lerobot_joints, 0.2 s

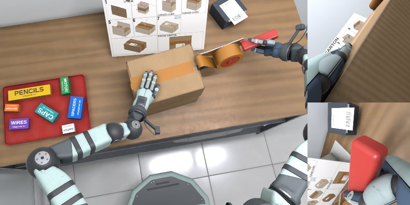R joints 97 54 63 45 23 -53 45, 656 -398 238, 47 88 -1, 31 -18 -93, 15, tips 13 25 104, 18 51 105, 4 55 105, -10 51 102. L joints 89 34 69 113 12 50 -71, 545 14 145, 39 -18 -90, -81 39 -43, 24, tips 42 -88 62, 23 -121 81, 4 -129 85, -14 -122 82. Torso joints 782. Base. Camera 231 59 1222, 25 -5 -97, -18 -98 1
{"right_j1.pos": 97.1, "right_j2.pos": 54.1, "right_j3.pos": 63.4, "right_j4.pos": 45.5, "right_j5.pos": 23.2, "right_j6.pos": -53.5, "right_j7.pos": 44.7, "right_grip.pos": 19, "right_thumb_x.pos": 12.6, "right_thumb_y.pos": 25.4, "right_thumb_z.pos": 103.9, "right_index_x.pos": 18.2, "right_index_y.pos": 51.2, "right_index_z.pos": 104.9, "right_middle_x.pos": 4.5, "right_middle_y.pos": 55.4, "right_middle_z.pos": 104.9, "right_ring_x.pos": -9.8, "right_ring_y.pos": 50.9, "right_ring_z.pos": 102.2, "left_j1.pos": 88.7, "left_j2.pos": 34.4, "left_j3.pos": 69.4, "left_j4.pos": 112.7, "left_j5.pos": 12.4, "left_j6.pos": 49.7, "left_j7.pos": -71.1, "left_grip.pos": 30, "left_thumb_x.pos": 41.5, "left_thumb_y.pos": -88.3, "left_thumb_z.pos": 62.4, "left_index_x.pos": 22.8, "left_index_y.pos": -120.8, "left_index_z.pos": 81.3, "left_middle_x.pos": 4.1, "left_middle_y.pos": -128.9, "left_middle_z.pos": 85.4, "left_ring_x.pos": -14.3, "left_ring_y.pos": -121.6, "left_ring_z.pos": 81.8, "t1.pos": 781.8, "forward.pos": 0.0, "left.pos": 0.0, "turn_left.pos": 0.0}

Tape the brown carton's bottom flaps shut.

{"right_j1.pos": 101.2, "right_j2.pos": 54.5, "right_j3.pos": 61.2, "right_j4.pos": 47.6, "right_j5.pos": 25.6, "right_j6.pos": -52.2, "right_j7.pos": 44.1, "right_grip.pos": 0, "right_thumb_x.pos": 18.2, "right_thumb_y.pos": 52.7, "right_thumb_z.pos": 91.8, "right_index_x.pos": 17.1, "right_index_y.pos": 37.3, "right_index_z.pos": 98.8, "right_middle_x.pos": 4.4, "right_middle_y.pos": 39.8, "right_middle_z.pos": 98.4, "right_ring_x.pos": -9.3, "right_ring_y.pos": 46.0, "right_ring_z.pos": 100.9, "left_j1.pos": 88.3, "left_j2.pos": 33.8, "left_j3.pos": 69.9, "left_j4.pos": 111.5, "left_j5.pos": 16.0, "left_j6.pos": 48.2, "left_j7.pos": -69.1, "left_grip.pos": 11, "left_thumb_x.pos": 41.2, "left_thumb_y.pos": -88.1, "left_thumb_z.pos": 63.2, "left_index_x.pos": 22.6, "left_index_y.pos": -115.7, "left_index_z.pos": 86.3, "left_middle_x.pos": 3.5, "left_middle_y.pos": -121.3, "left_middle_z.pos": 93.3, "left_ring_x.pos": -13.9, "left_ring_y.pos": -117.8, "left_ring_z.pos": 85.8, "t1.pos": 781.4, "forward.pos": 0.0, "left.pos": 0.0, "turn_left.pos": 0.0}
